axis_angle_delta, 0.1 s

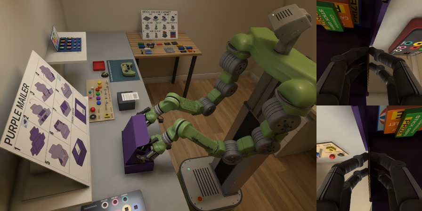R 622 -110 920, 74 -5 -67, 9 100 2, 0, tips 18 -6 146, 18 6 146, -18 6 145, -18 -6 146. L 626 93 919, 74 3 -67, -6 100 -3, 0, tips 18 5 146, 18 -8 146, -18 -7 146, -18 5 145. Base. Camera 752 622 1767, -23 -70 -68, -97 22 11

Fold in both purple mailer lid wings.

right position: -0.9 0.0 -1.1; rotation: -0.01 -1.00 0.06 8.5; gripper: 0.0; thumb: 0.0 2.3 -1.4; index: 0.0 -3.2 -2.1; middle: 0.0 -3.1 -2.0; ring: 0.0 3.2 -2.1
left position: -0.9 0.1 -1.1; rotation: 0.04 -1.00 -0.06 8.3; thumb: 0.0 -2.3 -1.4; index: 0.0 3.2 -2.1; middle: 0.0 3.2 -2.1; ring: 0.0 -2.9 -1.8
base: 0.0 0.0 0.0
